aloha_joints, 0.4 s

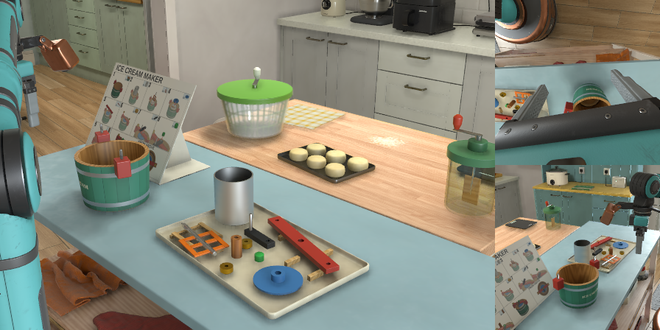R joints -53 -2 81 0 101 53, 394 444 299, 0 0 -100, 0 100 0, 110. Camera -324 -693 691, 75 54 -38, 58 -81 -1
[-0.927, -0.037, 1.415, 0.000, 1.763, 0.926, 1.00]

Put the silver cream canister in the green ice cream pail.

[-0.732, -0.041, 1.416, -0.001, 1.767, 0.731, 1.00]
